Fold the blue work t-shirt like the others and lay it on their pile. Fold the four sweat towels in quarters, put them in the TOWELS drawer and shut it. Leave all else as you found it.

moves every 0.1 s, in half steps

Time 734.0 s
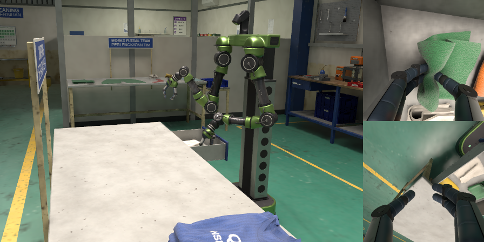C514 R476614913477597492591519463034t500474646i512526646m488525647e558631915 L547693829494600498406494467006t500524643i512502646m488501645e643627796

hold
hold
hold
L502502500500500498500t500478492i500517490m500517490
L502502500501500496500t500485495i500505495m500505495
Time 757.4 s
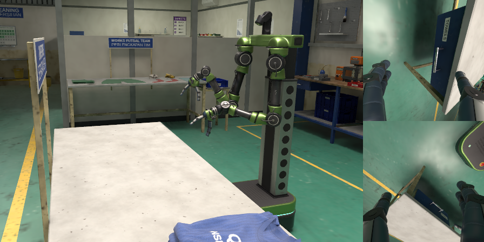C514 R518614928477597492591519463126t500425645i512574646m488574647e600631929 L535656837447583482420444477126t500575645i512426646m488426646e660633825

L555472484503502486500
L554472482503502486500
L554472482503502486500
L554474480503502486500
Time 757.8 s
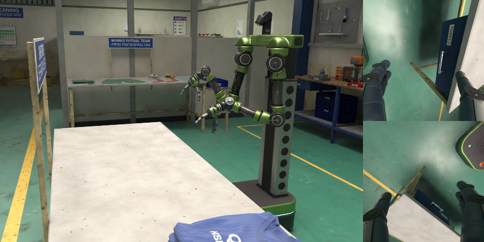C514 R518614928477597492591519463126t500425645i512574646m488574647e600631929 L544651835453587485416451477126t500575645i512426646m488426646e665633823

L552476481503502486500
L548480480501502488500
L543482482500502490500
L539484483502502490500
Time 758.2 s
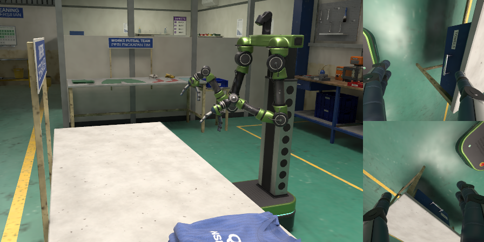C514 R518614928477597492591519463126t500425645i512574646m488574647e600631929 L553648831460591486412458478126t500575645i512426646m488426646e670632822

L535486484502502492500
L528488486502502492500
L523490489
L516494493501500496500
